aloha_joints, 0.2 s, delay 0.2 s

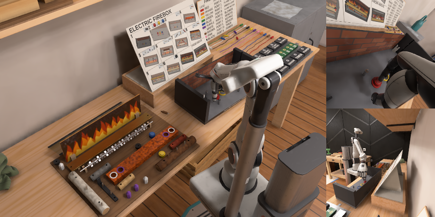R joints 23 -2 129 -52 28 59, 513 -240 62, 3 -1 -100, 62 -79 2, 22, tips 21 35 177, 21 96 177, 9 62 105, -14 57 94, -30 55 84. Torso joints 411. Base. Camera -446 730 1199, 61 -40 -68, -54 -84 0
[0.399, -0.035, 2.254, -0.903, 0.493, 1.025, 0.16, 0.021, 0.035, 0.177, 0.021, 0.096, 0.177, 0.009, 0.062, 0.105, -0.014, 0.057, 0.094, -0.030, 0.055, 0.084, 0.411, 0.000, 0.000, 0.000]

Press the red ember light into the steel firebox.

[0.400, -0.036, 2.235, -0.832, 0.534, 0.931, 0.17, 0.021, 0.035, 0.177, 0.020, 0.099, 0.179, 0.009, 0.062, 0.105, -0.014, 0.057, 0.094, -0.030, 0.056, 0.084, 0.410, 0.000, 0.000, 0.000]
